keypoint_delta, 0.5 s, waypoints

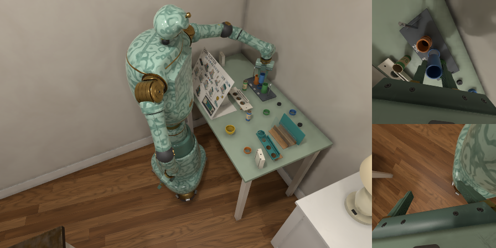R -263 1447 726, -40 91 7, 49 15 86, 110. L 436 1081 1294, 1 100 0, 91 -1 -41, 35. Base. Camera 1956, -6 77 64, 100 8 0

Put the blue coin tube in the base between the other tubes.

R499500500503501499501499500 L500540500491499504508500496 B500500500
